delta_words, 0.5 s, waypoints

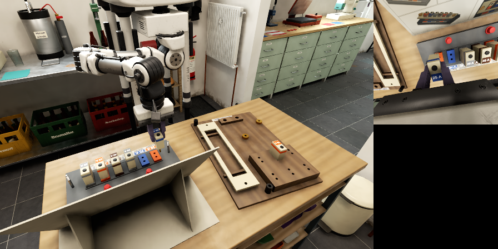R -102 424 508, 0 100 1, -89 1 -45, 25. Base. Camera 579, -1 60 80, 100 1 0

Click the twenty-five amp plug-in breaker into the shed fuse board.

R left 60 down 26 near 4 ccw 1 close 25 B500500500
